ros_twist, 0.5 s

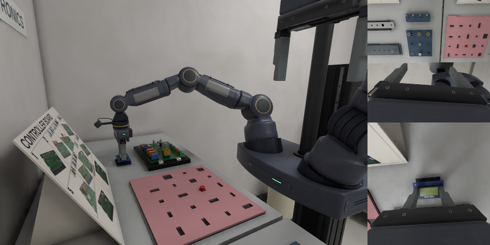R 653 -330 27, 0 0 -100, 10 -100 0, 53. L 392 289 358, 0 0 -100, 0 -100 0, 110. Base. Camera 686 510 347, -35 -91 -21, -94 35 1

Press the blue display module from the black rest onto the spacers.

right_twist: {linear: {x: -0.108, y: -0.055, z: 0.098}, angular: {x: 0.00, y: 0.00, z: 0.00}}
right_gripper: {position: 0.043}
left_twist: {linear: {x: 0.000, y: 0.000, z: 0.000}, angular: {x: 0.00, y: 0.00, z: 0.00}}
left_gripper: {position: 0.110}
cmd_vel: {linear: {x: 0.000, y: 0.000}, angular: {z: 0.000}}
